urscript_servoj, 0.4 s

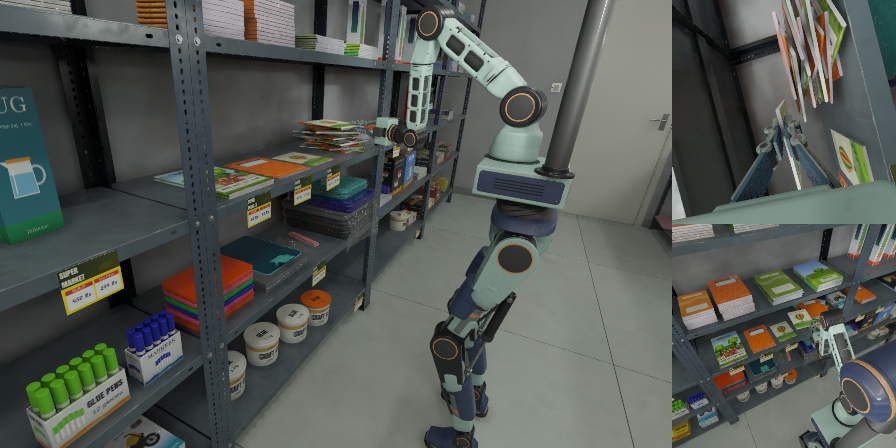R joints 6 49 -11 130 2 -89 98, 624 -167 1075, 96 -26 2, 2 0 -100, 5. Torso joints 429. Base. Camera -38 1193 1263, 44 -82 -38, -87 -49 5
servoj([0.1066, 0.8507, -0.1833, 2.2660, 0.0387, -1.5486, 1.7122])
rq_move(246)
set_torso([0.429])
set_base([0.000, 0.000, 0.0000])

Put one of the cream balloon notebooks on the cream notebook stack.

servoj([-0.0035, 0.8558, -0.1194, 2.3568, 0.0719, -1.6487, 1.6724])
rq_move(255)
